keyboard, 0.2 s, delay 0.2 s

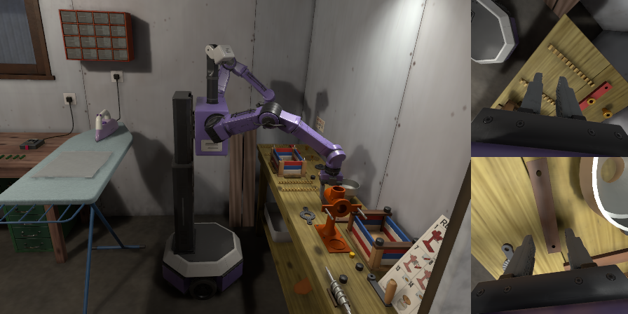R 456 700 1277, 0 100 0, 100 0 -10, 48. L 235 599 2042, 0 100 0, 81 0 58, 24. Base. Camera 760, 1 38 93, 100 -4 0

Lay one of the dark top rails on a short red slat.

R> d1 f19 x6
